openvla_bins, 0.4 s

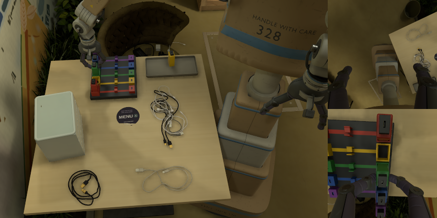R -311 -195 1385, -2 57 82, -100 6 -6, 20, tips 0 -19 145, 0 18 146. L 334 23 802, -1 57 82, -95 -26 16, 126, tips 0 75 146, 0 -74 147. Base. Camera 1124, 1 -57 -82

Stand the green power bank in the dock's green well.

128 129 130 128 128 128 11 128 128 128 128 128 128 129 128 128 128 128 128 255 128 128 128 128 128 128 128 128 128
